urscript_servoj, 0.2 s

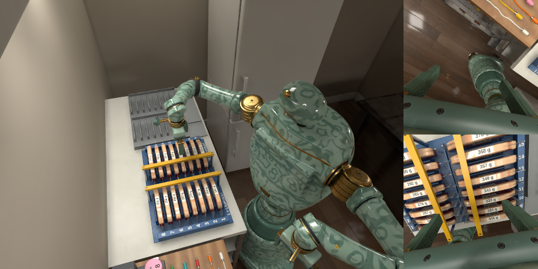R joints 83 75 -59 120 -136 138 -167, 374 -362 245, 0 0 -100, -35 -94 0, 110. L joints 112 68 -90 131 145 -120 105, 343 276 245, 0 0 -100, 0 -100 0, 110. Torso joints 370. Base. Camera 747 346 1131, -40 -56 -72, -81 58 0
servoj([1.4483, 1.3032, -1.0321, 2.0958, -2.3712, 2.4082, -2.9064]) # right
rq_move(0) # right
servoj([1.9533, 1.1839, -1.5764, 2.2879, 2.5386, -2.0929, 1.8327]) # left
rq_move(0) # left
set_torso([0.370])
set_base([0.000, 0.000, 0.0000])

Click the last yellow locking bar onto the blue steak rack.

halt
